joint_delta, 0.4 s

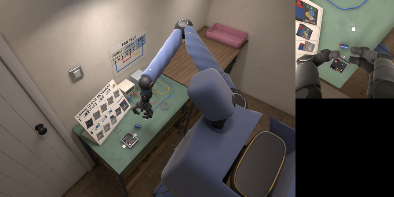R joints 108 31 -117 135 -67 -12 -18, 565 -98 150, 18 4 -98, -87 -46 -17, 24, tips 0 -24 158, 15 22 160, -15 22 160. Torso joints 731. Base. Camera 2 434 1233, 44 -48 -76, -74 -68 -1

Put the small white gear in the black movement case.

R498527498475492544550501t500500500i500500500m500500500
